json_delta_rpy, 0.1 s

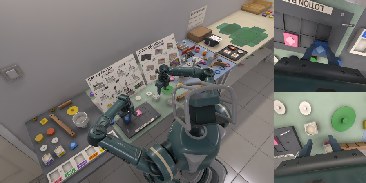R 467 -219 96, 0 0 -100, 6 -100 0, 55. L 461 123 52, 1 0 -100, -1 100 0, 43. Base. Camera -143 440 1056, 56 -39 -73, -61 -79 -5

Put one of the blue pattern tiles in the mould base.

{"right": {"position": {"x": 0.3, "y": -22.2, "z": 0.1}, "rotation": {"roll": 0.2, "pitch": -0.1, "yaw": -8.1}}, "left": {"grip": 0.31}}
